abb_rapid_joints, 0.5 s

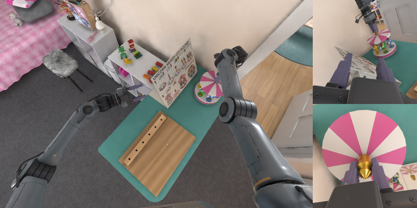R joints 54 9 13 32 55 -83 67, 623 -445 203, -1 0 -100, -68 74 1, 29. L joints 25 36 -42 88 -34 26 -7, 530 39 306, 29 -96 -7, -76 -18 -62, 50. Torso joints 624. Base. Head -6 69. Camera 215 -5 911, 36 -4 -93, -10 -100 0
T_ROB_R: MoveAbsJ [53.7,8.8,13.2,31.7,55.3,-83.3,67.4], vmax, fine, tool0;
T_ROB_R: g_MoveTo 28.9;
T_ROB_L: MoveAbsJ [25.2,35.6,-42.0,87.9,-33.9,25.7,-7.0], vmax, fine, tool0;
T_ROB_L: g_MoveTo 50.3;
Set_torso [624.2];
Set_base [0.0,0.0,0.0];
Set_head [-5.6,68.8];

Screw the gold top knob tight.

T_ROB_R: MoveAbsJ [59.9,8.1,20.7,22.4,61.6,-73.8,99.6], vmax, fine, tool0;
T_ROB_R: g_MoveTo 43.9;
T_ROB_L: MoveAbsJ [25.3,35.6,-42.0,87.8,-34.0,25.7,-7.0], vmax, fine, tool0;
